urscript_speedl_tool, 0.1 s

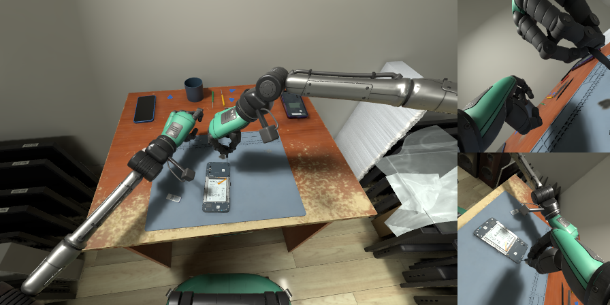R -6 412 320, 7 100 7, -100 7 -2, 0, tips 13 38 125, 21 48 122, 4 53 122, -9 33 67, -19 34 62. L -97 435 443, 26 63 73, -38 76 -52, 10, tips 17 -29 107, 18 -65 108, 6 -43 74, -10 -40 66, -21 -40 60. Base. Head 0 44. Camera 1259, 0 80 60, 100 0 0

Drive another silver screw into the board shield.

speedl(in_tool([0.000, 0.005, -0.001, 0.01, 0.01, 0.22]), a=5) # right
rq_move(254) # right
set_thumb([0.000, 0.000, 0.000]) # right
set_index([0.000, 0.000, 0.000]) # right
set_middle([0.000, 0.000, 0.000]) # right
set_ring([0.000, 0.000, 0.000]) # right
set_little([0.000, 0.000, 0.000]) # right
speedl(in_tool([0.000, 0.000, 0.000, 0.00, 0.00, 0.00]), a=5) # left
rq_move(228) # left
set_thumb([0.000, 0.000, 0.000]) # left
set_index([0.000, 0.000, 0.000]) # left
set_middle([0.000, 0.000, 0.000]) # left
set_ring([0.000, 0.000, 0.000]) # left
set_little([0.000, 0.000, 0.000]) # left
set_base([0.000, 0.000, 0.00])
set_head([0.00, 0.00])
